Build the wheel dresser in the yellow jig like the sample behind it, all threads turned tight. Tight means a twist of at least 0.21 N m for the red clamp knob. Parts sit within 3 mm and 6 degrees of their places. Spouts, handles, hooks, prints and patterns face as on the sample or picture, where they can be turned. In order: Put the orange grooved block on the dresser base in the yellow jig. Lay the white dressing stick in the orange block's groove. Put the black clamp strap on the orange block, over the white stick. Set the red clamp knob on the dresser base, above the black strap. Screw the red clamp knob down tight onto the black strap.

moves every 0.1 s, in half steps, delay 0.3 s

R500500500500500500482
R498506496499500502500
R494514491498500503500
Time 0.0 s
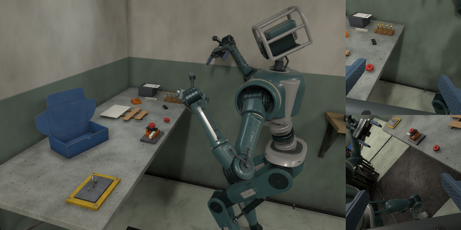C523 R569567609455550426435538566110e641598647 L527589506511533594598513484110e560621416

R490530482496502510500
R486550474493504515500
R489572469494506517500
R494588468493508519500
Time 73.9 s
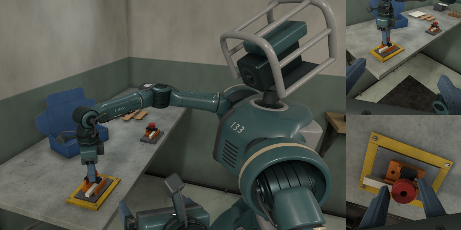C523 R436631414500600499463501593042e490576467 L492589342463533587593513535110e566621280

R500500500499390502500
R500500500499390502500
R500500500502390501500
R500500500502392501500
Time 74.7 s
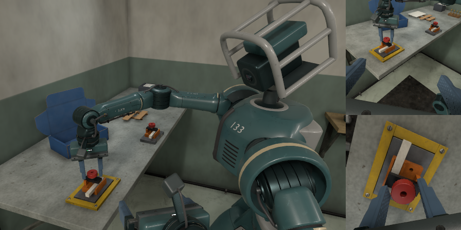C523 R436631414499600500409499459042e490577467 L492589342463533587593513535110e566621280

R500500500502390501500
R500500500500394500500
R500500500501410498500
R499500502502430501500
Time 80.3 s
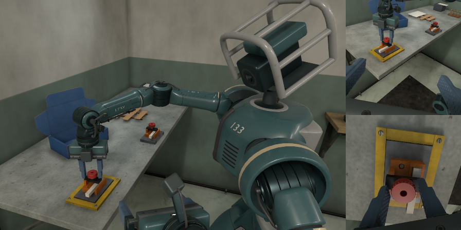C523 R436632414500600499599500514042e490573467 L492589342463533587593513535110e566621280

R500500500500394500500
R500500500500392500500
R500500500500392500500
R500500500500392500500
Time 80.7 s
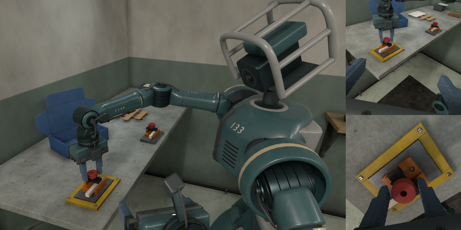C523 R436632414500600499559501580042e490574467 L492589342463533587593513535110e566621280

R500500500500394500500
R500500500502394501500
R500500500502392501500
R500500500500392500500
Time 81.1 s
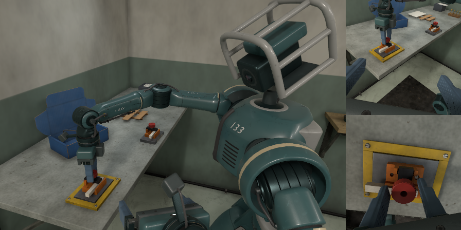C523 R436632414500600499484501599042e490576467 L492589342463533587593513535110e566621280

R500500500500392500500
R500500500500392500500
R500500500500394500500
R500500500500394500500
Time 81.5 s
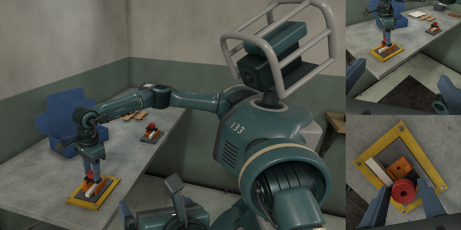C523 R436632414500600500419500558042e490576467 L492589342463533587593513535110e566621280

R500500500500392500500
R500500500500392500500
R500500500500394500500
R500500500500392500500
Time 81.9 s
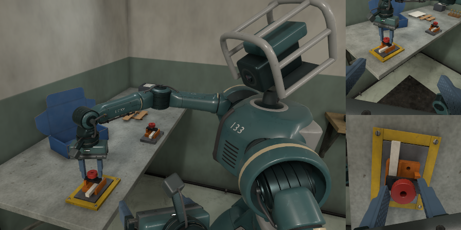C523 R436632414500600500401500483042e490577467 L492589342463533587593513535110e566621280

R500500500502392501500
R500500500502392501500
R500500500500396500500
R499502502500412500500
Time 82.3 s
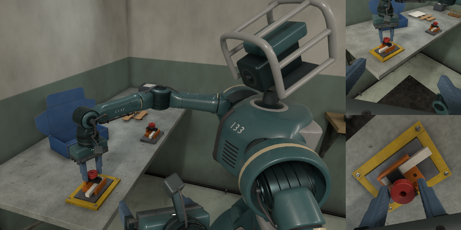C523 R436632414500600500443499418042e490578467 L492589342463533587593513535110e566621280

R499502502500432500500
R500500500500460500500
hold
hold
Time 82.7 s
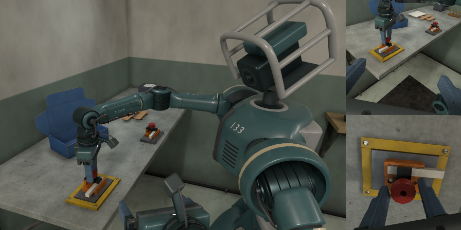C523 R436632414499600500509500400042e490578467 L492589342463533587593513535110e566621280

R500500500500500500479
hold
hold
hold
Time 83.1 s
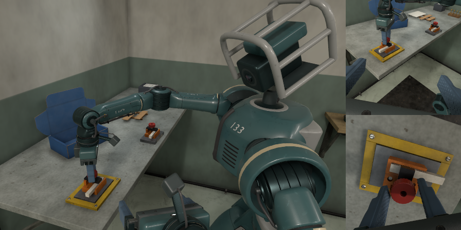C523 R436632414499600499521500402042e490578468 L492589342463533587593513535110e566621280

R500500500500504500500
R500500500500526500500
R500500500500554500500
R501500498500580500500
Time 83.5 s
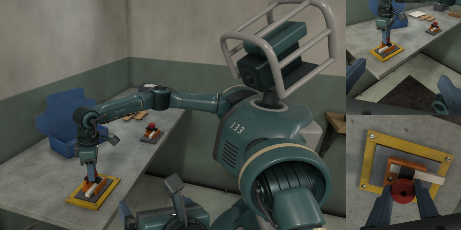C523 R436632414499600499521500402031e490578468 L492589342463533587593513535110e566621280

R501500498500598500500
R501500498500606500500
R501500498498606499500
R501500498498606499500
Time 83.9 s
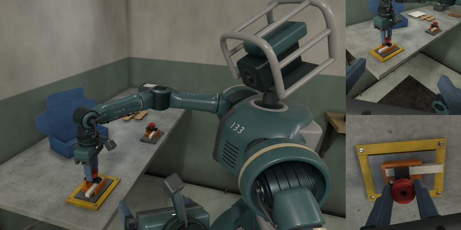C523 R436632414499600500476500403031e490578467 L492589342463533587593513535110e566621280

R501500498498608499500e499490497
R501500498498608499500
R501500498498608499500
R499500497498608499500
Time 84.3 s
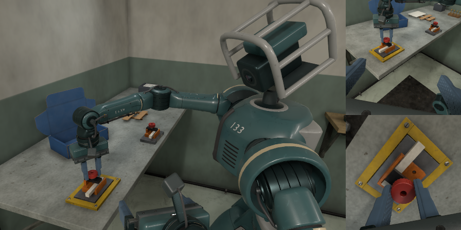C523 R436632415500600500414500448031e490578467 L492589342463533587593513535110e566621280

R499500497497608501500
R499500497497608501500
R499500497497606501500
R499500497497606501500
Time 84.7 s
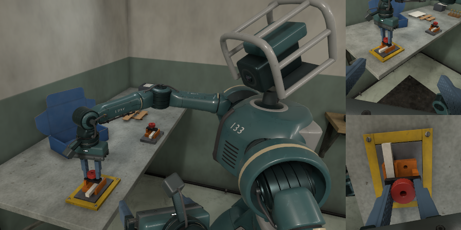C523 R436632415500600500403500525031e490576467 L492589342463533587593513535110e566622280

R499500497497608501500
R498500499497608501500
R498500499497608501500
R498500499497608501500
